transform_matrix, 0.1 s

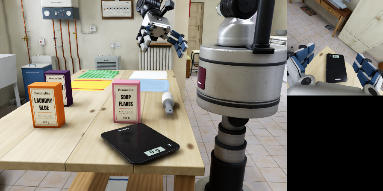R 325 274 285, -25 79 -56, 89 42 19, 120. Camera 353 1040 367, 5 -96 -29, -100 -6 0
matrix: -0.384 0.889 -0.250 0.325 0.447 0.416 0.792 0.274 0.808 0.192 -0.557 0.285; gripper: 0.120

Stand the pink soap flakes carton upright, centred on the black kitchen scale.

matrix: -0.562 0.813 -0.156 0.339 0.528 0.497 0.689 0.259 0.637 0.304 -0.708 0.276
